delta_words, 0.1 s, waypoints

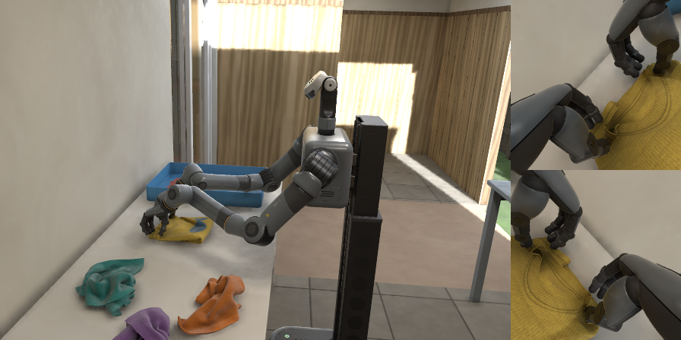R -362 774 1753, -10 99 -2, -97 -10 -21, 22, tips 17 28 123, 25 66 125, 6 66 124, -14 67 121. L -374 776 1616, -9 99 4, 91 10 -39, 27, tips 17 -23 124, 25 -66 125, 6 -66 125, -14 -66 121. Base. Camera 1605, 1 30 95, 100 -3 0

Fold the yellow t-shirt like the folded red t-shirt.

R left 10 tipaway 0 open 3t500499500i500502500m500502500r500501500 L left 8 away 2 tipaway 0 open 1t500499499i500500500m500498500r500500500 B500500500
